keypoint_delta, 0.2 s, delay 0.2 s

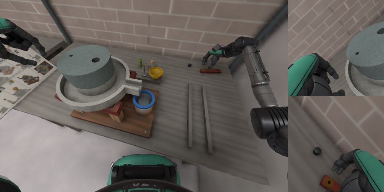R 407 405 516, -1 100 1, -5 -1 100, 40, tips 15 19 124, 23 74 126, 7 74 126, -10 40 66, -21 39 60. L -330 176 265, 11 97 24, -41 26 -88, 13, tips 15 -27 124, 15 -68 125, 7 -43 74, -10 -40 66, -22 -39 59. Base. Head 0 42. Camera 467, 0 83 56, 100 0 0

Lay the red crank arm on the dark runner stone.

R511504509498499493505500502t500500501i500500500m500500500l500499500 L500500500498501496502499504t500500500i500500500m500500500r500500500l500500499 B500500500 E501500
